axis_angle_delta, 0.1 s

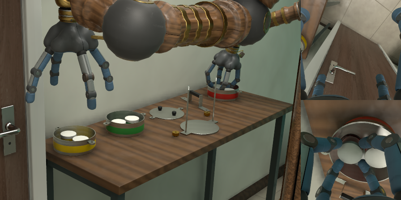R 646 -625 50, 26 -1 -96, -65 74 -18, 55, tips 0 -38 177, 36 0 178, 0 37 178, -37 0 178. L 414 500 323, 0 0 -100, -96 29 0, 195, tips 0 110 179, 110 0 179, 0 -110 179, -110 0 179. Camera -506 1327 711, 59 -74 -32, -77 -63 4

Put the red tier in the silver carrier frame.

right position: 0.0 0.0 0.0; gripper: 5.6; thumb: 0.0 0.0 0.0; index: 0.0 0.0 0.0; middle: 0.0 0.1 0.0; ring: -0.2 0.0 0.0
left position: 0.0 0.0 0.0; index: 0.0 0.0 0.0; ring: 0.0 0.0 0.0
